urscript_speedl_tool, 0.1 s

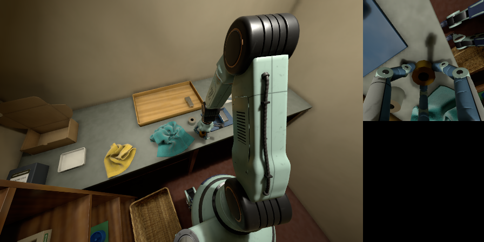R 140 702 376, 1 100 0, -66 1 -75, 41, tips 0 -28 146, 24 14 146, -25 15 146. Base. Head -18 56. Camera 1544, 0 83 56, 100 0 0

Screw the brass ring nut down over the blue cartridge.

speedl(in_tool([0.000, 0.000, -0.030, 0.00, 0.00, 0.00]), a=5)
rq_move(209)
set_thumb([0.000, 0.000, 0.000])
set_index([0.000, 0.000, 0.000])
set_middle([0.000, 0.000, 0.000])
set_base([0.000, 0.000, 0.00])
set_head([0.00, 0.00])
